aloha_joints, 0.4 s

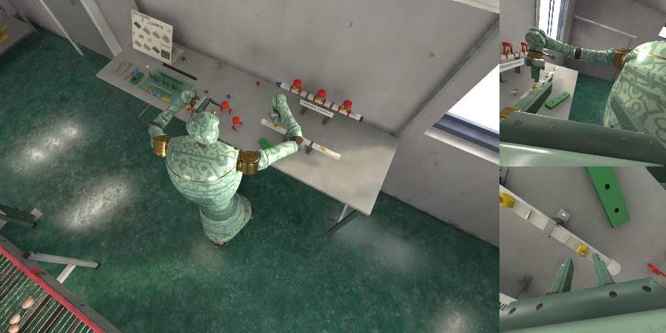R joints 76 51 -64 92 -146 124 143, 514 -321 992, 0 0 -100, -51 86 0, 36. L joints 49 40 -37 112 -68 77 -76, 380 54 1160, -30 -95 -7, -95 30 5, 110. Torso joints 345. Base. Camera -506 -406 2437, 41 12 -91, 23 -97 -2
[0.859, 0.706, -0.639, 1.958, -1.195, 1.337, -1.334, 1.00, 1.321, 0.892, -1.121, 1.606, -2.549, 2.157, 2.500, 0.33, 0.345, 0.000, 0.000, 0.000]

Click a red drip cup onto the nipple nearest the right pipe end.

[0.859, 0.706, -0.639, 1.958, -1.195, 1.336, -1.334, 1.00, 1.342, 0.892, -1.126, 1.606, -2.547, 2.177, 2.492, 0.33, 0.344, 0.000, 0.000, 0.000]
